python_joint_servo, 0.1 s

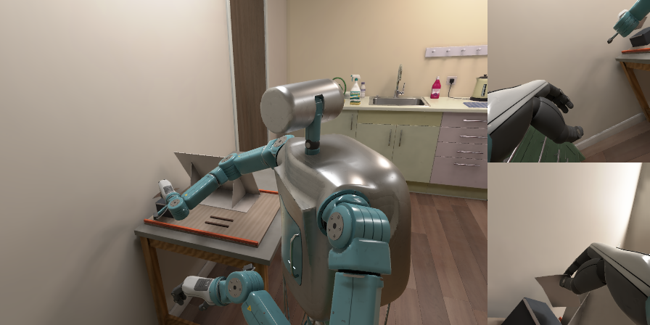R joints 63 50 -80 81 -20 -105 109, 571 -535 183, 28 -80 -53, 17 -50 85, 0, tips 15 41 124, 17 53 125, 6 45 64. L joints 27 41 -49 134 9 -58 49, 435 71 128, 27 -31 -91, -86 35 -37, 40, tips 15 -19 124, 21 -74 125, 4 -74 125. Torso joints 282. Base. Camera 350 703 771, -12 -92 -37, -99 15 -6
right.servo_j([1.108, 0.864, -1.388, 1.422, -0.352, -1.837, 1.901])
right.gripper.move(0.000)
right.move_thumb(0.015, 0.041, 0.124)
right.move_index(0.017, 0.053, 0.125)
right.move_middle(0.006, 0.045, 0.064)
left.servo_j([0.473, 0.707, -0.852, 2.335, 0.157, -1.014, 0.861])
left.gripper.move(0.040)
left.move_thumb(0.015, -0.019, 0.124)
left.move_index(0.021, -0.074, 0.125)
left.move_middle(0.004, -0.074, 0.125)
torso.move(0.282)
base.move(0.000, 0.000, 0.000)

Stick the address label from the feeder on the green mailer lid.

right.servo_j([1.107, 0.863, -1.389, 1.419, -0.354, -1.837, 1.903])
right.move_thumb(0.016, 0.045, 0.123)
right.move_index(0.018, 0.047, 0.123)
left.gripper.move(0.041)
left.move_middle(0.004, -0.075, 0.125)
